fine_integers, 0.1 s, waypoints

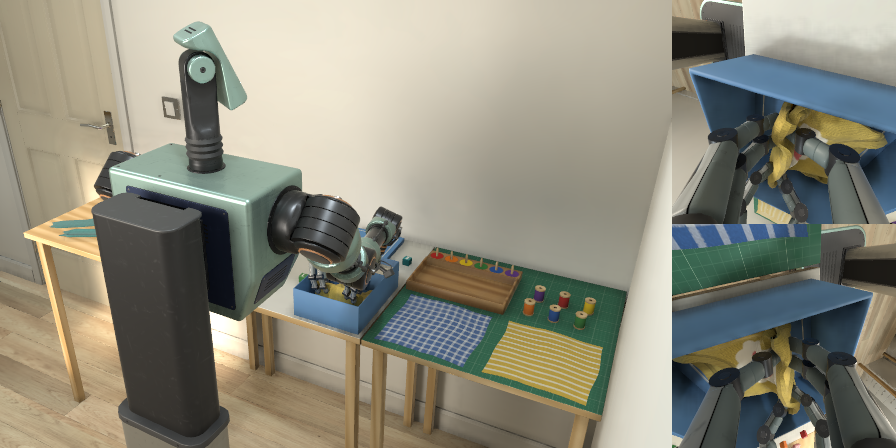R 555 -50 869, -28 27 -92, -95 9 31, 2, tips 0 -10 145, 12 9 147, -12 10 147. L 556 48 867, -27 -28 -92, 95 10 -31, 0, tips 0 8 144, 12 -11 146, -12 -7 148. Base. Camera -761 -713 1819, 79 43 -44, 48 -88 0
55503,-5014,86926,20087,-22981,-6149,202,0,-966,14547,1152,909,14662,-1151,983,14741,55608,4757,86722,-19996,-23160,6134,0,0,825,14387,1152,-1057,14580,-1151,-686,14751,0,0,0

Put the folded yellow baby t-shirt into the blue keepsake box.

54868,-4955,86387,19902,-22836,-6445,0,0,1611,13089,1152,-1041,13702,-1152,-1135,13630,54977,4705,86169,-19774,-22998,6297,0,0,-1282,13203,1152,622,13795,-1152,1416,13682,-14,-33,-2
